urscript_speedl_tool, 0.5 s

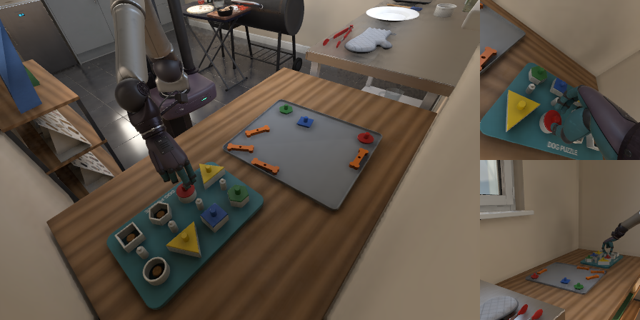R -184 474 399, 0 100 0, 62 0 -79, 27, tips 15 26 124, 24 68 125, 6 67 125, -10 42 59, -22 40 54. Base. Camera 564, -5 72 69, 100 7 0

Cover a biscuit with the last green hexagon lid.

speedl(in_tool([0.222, -0.049, -0.017, -0.01, 0.00, -0.07]), a=5)
rq_move(188)
set_thumb([0.000, 0.000, 0.000])
set_index([0.000, -0.002, 0.000])
set_middle([0.000, 0.000, 0.000])
set_ring([0.000, -0.003, 0.012])
set_little([0.002, -0.001, 0.008])
set_base([0.000, 0.000, 0.000])
